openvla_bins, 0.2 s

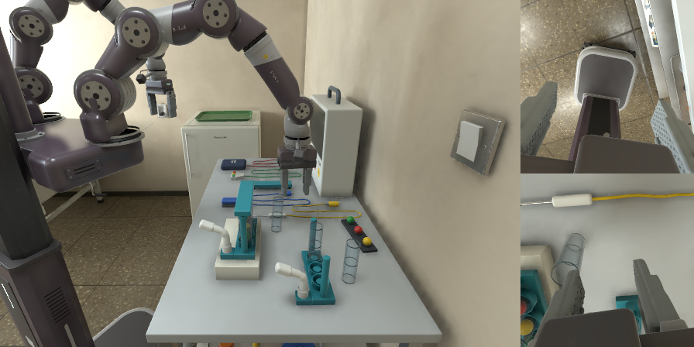R 96 45 787, 1 92 40, 99 -5 10, 50. L -372 -233 1093, 1 92 40, 86 20 -48, 94. Base. Camera 482, -1 -92 -40

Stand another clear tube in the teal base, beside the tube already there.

128 128 128 128 128 128 136 128 128 128 128 128 128 255 128 128 128
